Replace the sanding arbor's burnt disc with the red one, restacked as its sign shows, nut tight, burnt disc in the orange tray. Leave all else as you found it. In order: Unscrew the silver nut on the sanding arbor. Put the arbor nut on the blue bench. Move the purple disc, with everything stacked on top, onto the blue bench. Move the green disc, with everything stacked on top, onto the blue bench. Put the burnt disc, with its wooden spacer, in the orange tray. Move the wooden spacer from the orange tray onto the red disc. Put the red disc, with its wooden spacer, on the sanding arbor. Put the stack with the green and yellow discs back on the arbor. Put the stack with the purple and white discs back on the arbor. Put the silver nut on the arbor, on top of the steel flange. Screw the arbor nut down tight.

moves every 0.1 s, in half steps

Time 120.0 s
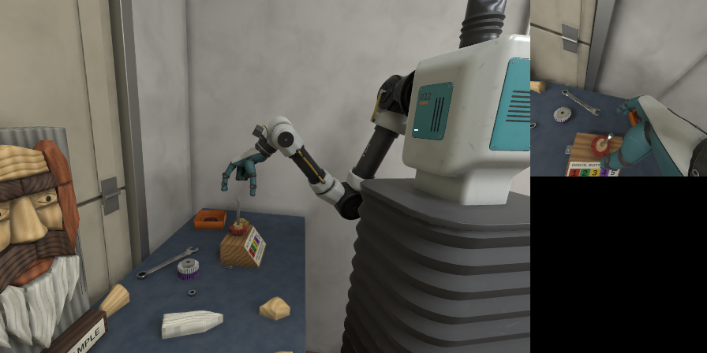C513 R481554441489597479412500547081t515500624i523594626m506598625r490540566l479539560e569560443

R501544555509500495500t500505500m500490500
R500556567511500495500t500503500i500495500m500495500
R500562574511500495500i500501500m501500500
R499564577512500494500t500506500i500499500m500499500r500500499l500500499
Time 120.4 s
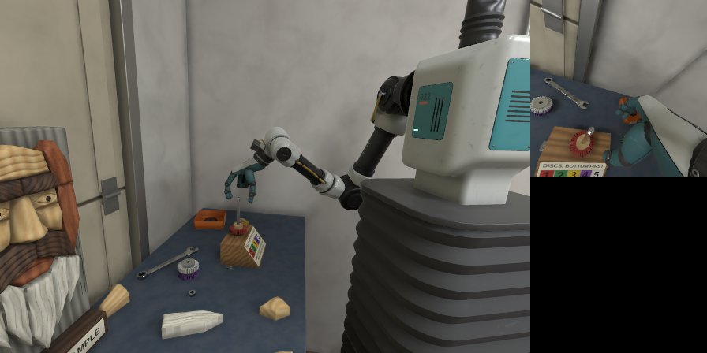C513 R481565454492599485412500547069t515506624i523589626m506590625r490540566l479539560e576557460

R499568577512500494500t499500500i500501500m500499500r499500500l500501500
R500568574512500494500t500503500i500497500m500497500r500500499
R500568576512500494500t500497500m500499500r500500501l500500501
R499564572513500495500t500498500m500499500
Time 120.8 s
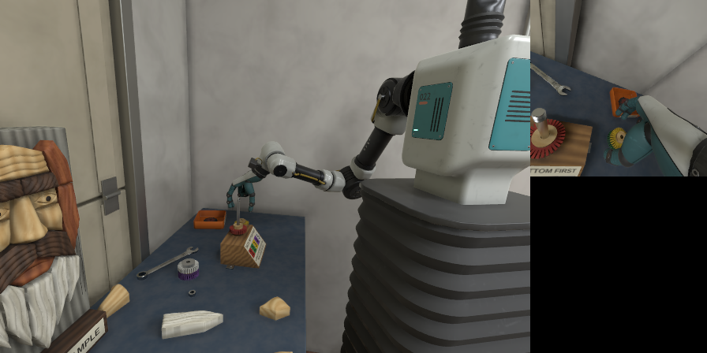C513 R481579470497600493411501546065t515508624i523588626m506588625r490540566l479540559e582552473

R498558566512500496500
R499548550510500497500
R499534534505500497500
R500520518504500498500
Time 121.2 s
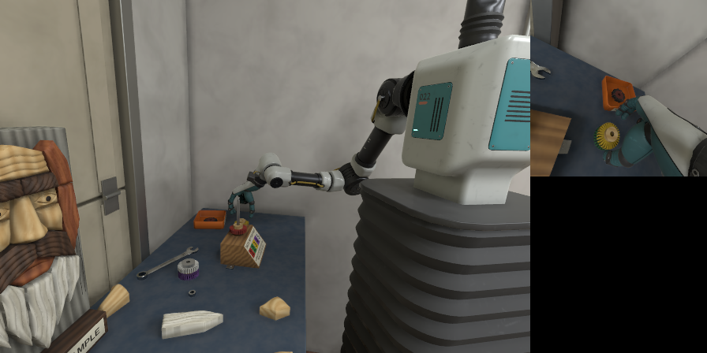C513 R481589481500600499411500546066t515506625i523588626m506588625r490540567l479539560e583550476

hold
hold
hold
hold
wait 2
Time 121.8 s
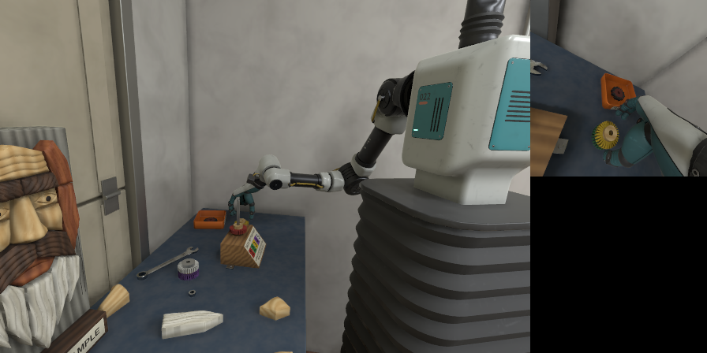C513 R481590482500600500411500546066t515506625i523588626m506588625r490540567l479539560e583550476

R500508496
R499520494
R499530494
R500532496501500502500
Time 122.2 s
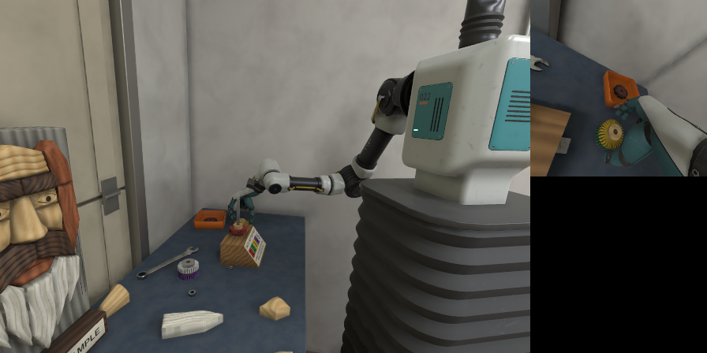C513 R481595481500600500411500546066t515506625i523588626m506588625r490540567l479539560e583552474

R499534498
R502536499
R500530500
R501522497
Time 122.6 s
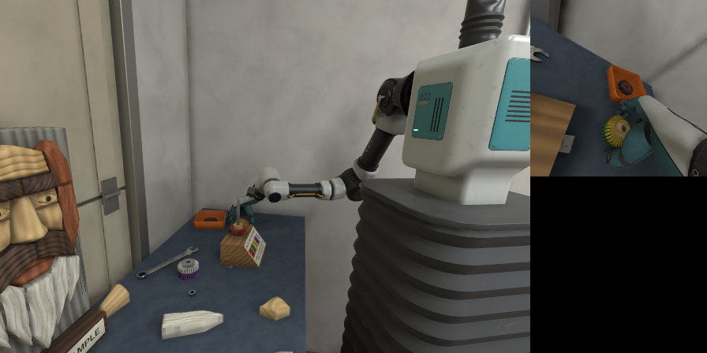C513 R481602482500600500411500546066t515506625i523588626m506588625r490540567l479539560e584554470

R499510498
R501502497
hold
hold
Rt500511500i500489500m500488500
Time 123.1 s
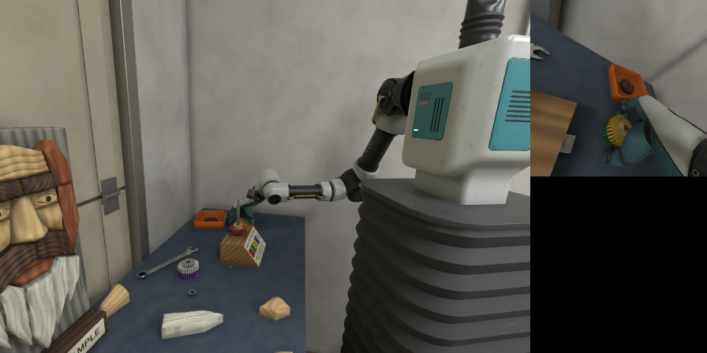C513 R481603481500600500411499546066t515506625i523587626m506587626r490540567l479539560e584554469

hold
Ri500491500m500495500
Rt500499500i500500499m500499500
Rt500503499i500499499m500497499r500500499l500500499
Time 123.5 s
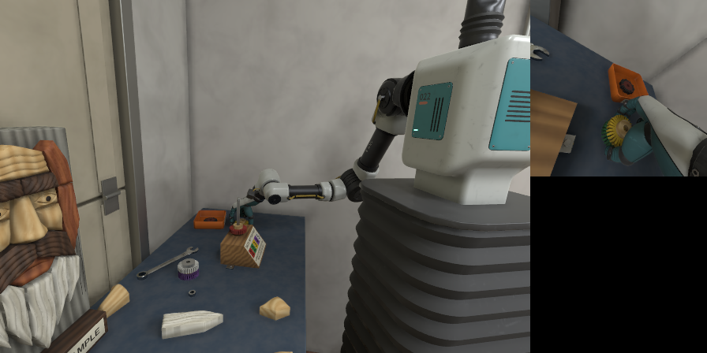C513 R481603481500600500411500546052t515513625i523579625m506580626r490540567l479539560e584554469

Rt501508499i500497499m500494498r500500497l501500497
R499492498t501510499i500495500
R501480497t500510499i500494500m500494499r500500497l501500497
R500460496500498500500t500510499r500500497l501500497
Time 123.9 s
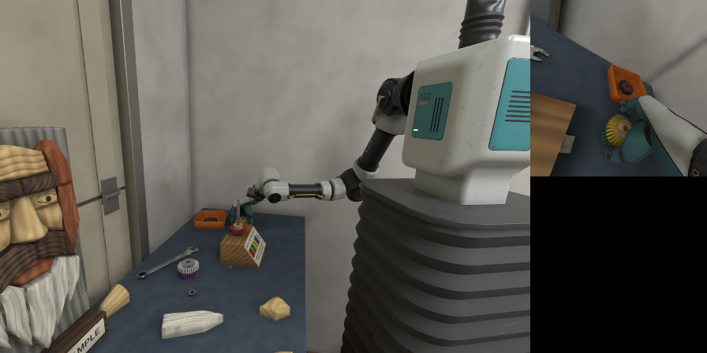C513 R481601481500600500411500546049t515514624i524578625m506578625r490540563l479539556e584554470

R501438493500494500500r500500497
R500418487500492500500t500511499r500500497l500500498
R501404475500490500500r500500497l500500498
R500400464500490500500
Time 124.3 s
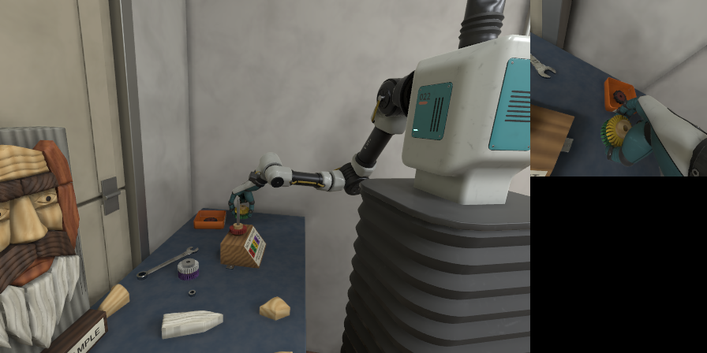C513 R481585478499600500409499541049t515514624i524577625m506577625r490540559l479539554e584550476

R499398453500490500500r500501497l500501498
R501402444499490498500
R501408436499488498500
R500414430500488500500t501510499r499501499l500501499
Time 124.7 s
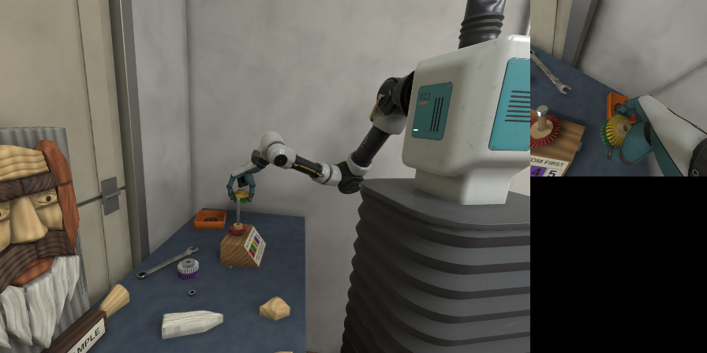C513 R481567468500600500406500535048t515514624i524577625m506577625r491541557l479540552e578549476

R500420424500488500500
R500426417500490500500
R501434410499490498500r500502499l500501499
R500450408499490498500
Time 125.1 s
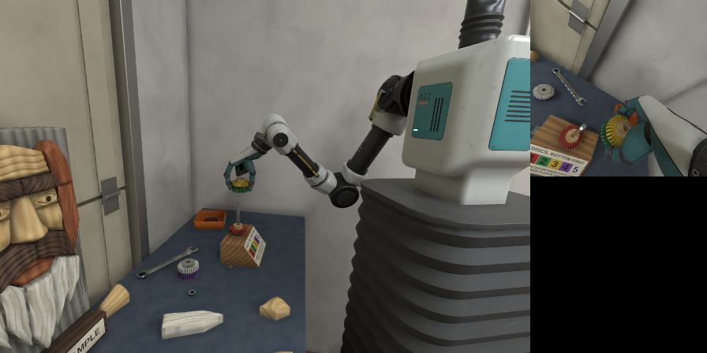C513 R481553452499600500404500528049t515514624i524577625m506577625r490542556l478542551e567556457

R500468412502490499500
R500490428502492499500
R502512452500494500500
R503520474500496500500
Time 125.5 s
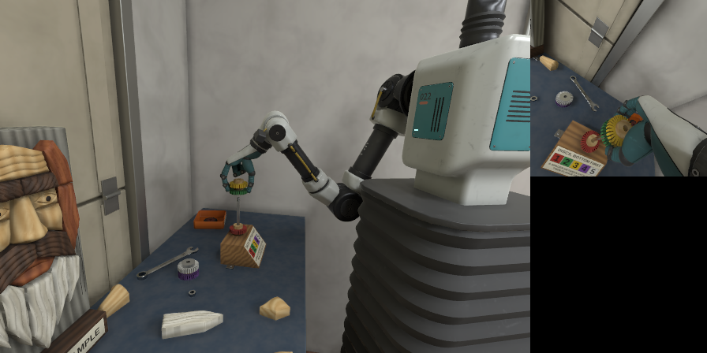C513 R481553439500600500403500523049t515514624i524577625m506577625r490543556l478542550e562559434

R503514492
hold
hold
hold
R501502497
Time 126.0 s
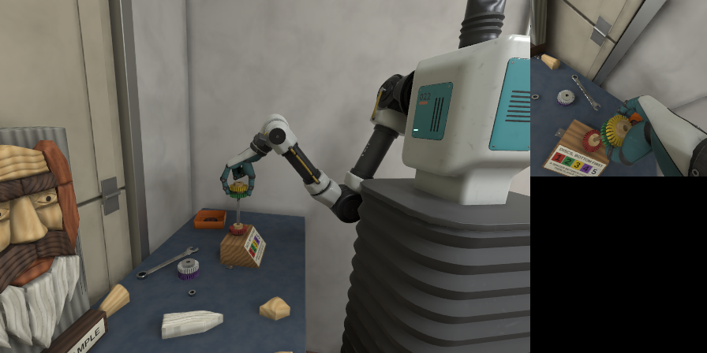C513 R481554439500600500403500522049t515514624i524577625m506577625r490543556l478542550e563559432

R502508499
R503512501
R502510499
Rt502511499i499495499
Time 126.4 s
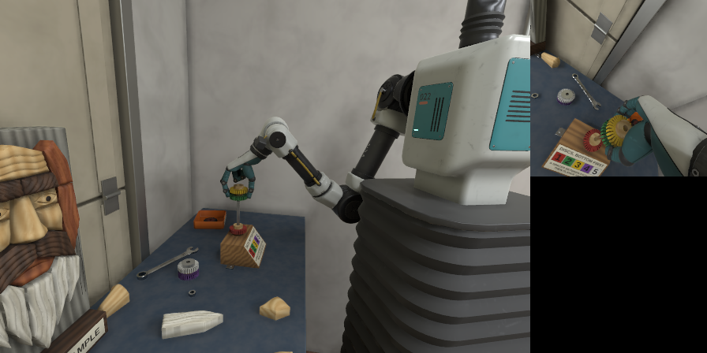C513 R481557439500600500403500522049t515514624i524577625m506577625r490543556l478542550e565560433

hold
hold
R501502497
R502506499
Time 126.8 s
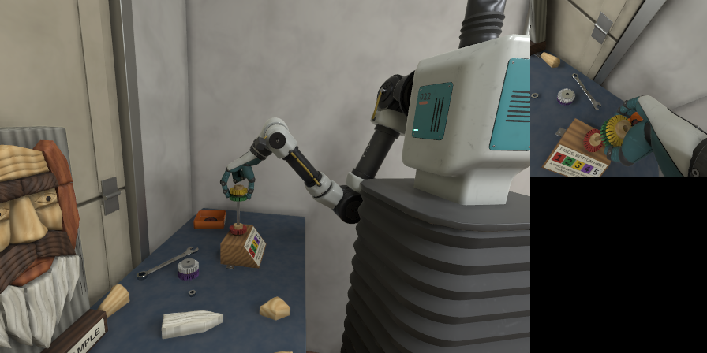C513 R481557439500600500403500522048t516514624i524578625m506577625r490543556l478542550e565560433

R502510499499500498500
R502510499
R501510497
R501510497
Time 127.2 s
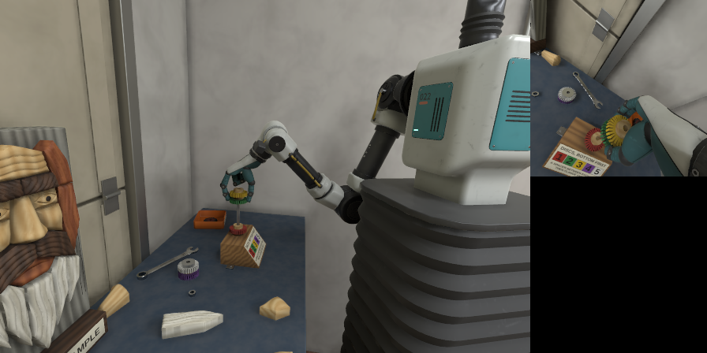C513 R481560439501600500403501522048t516514624i524578625m506577625r490543556l478542550e567560433

R501510497
R501510497
R501510497
R501508497t500510499m500496500
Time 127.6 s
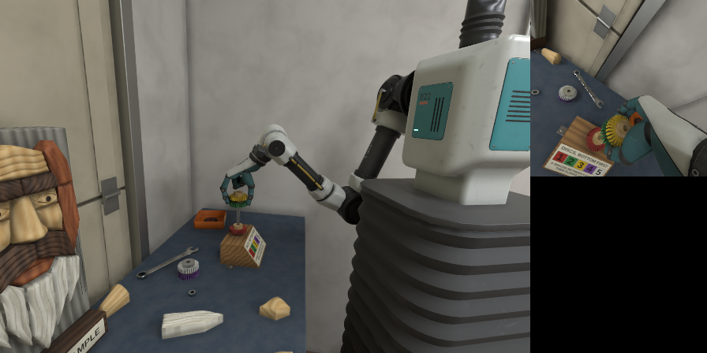C513 R481562439501600500403501522048t516514624i524578625m506577625r490543556l478542550e568561433

R503510496
R503510496
R502514499
R502516499
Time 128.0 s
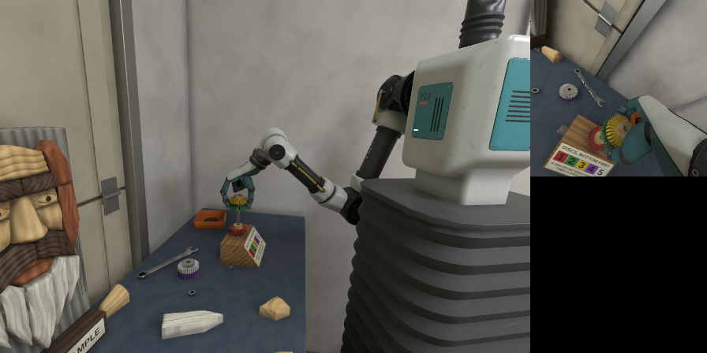C513 R481565439500600500403501522049t515514624i524578625m506578626r490543556l478542550e570561433

R502528499
R502538499
R501546497
R501546497
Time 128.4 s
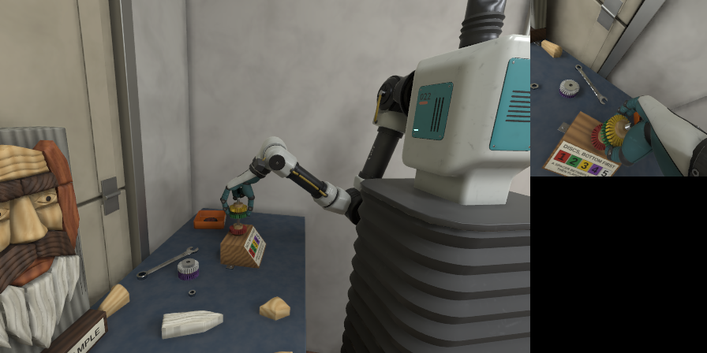C513 R481572439501600500403501522049t515514624i524578625m506578626r490543556l478542550e574562434

R501538497
R502524499
R501512497
hold
